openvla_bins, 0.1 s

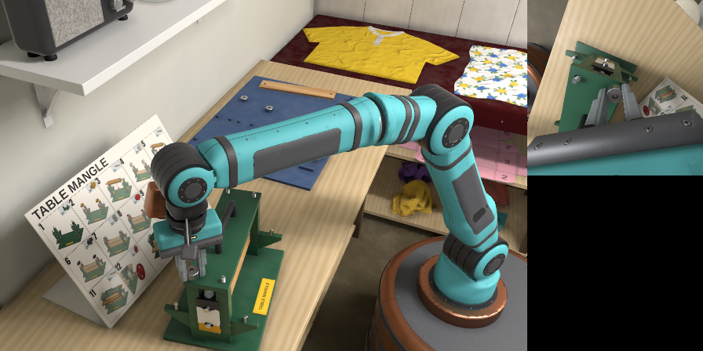R -133 177 966, -1 80 61, -92 22 -31, 23. Base. Camera 934, 1 -79 -61

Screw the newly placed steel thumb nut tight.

128 128 128 128 161 154 31 128 128 128
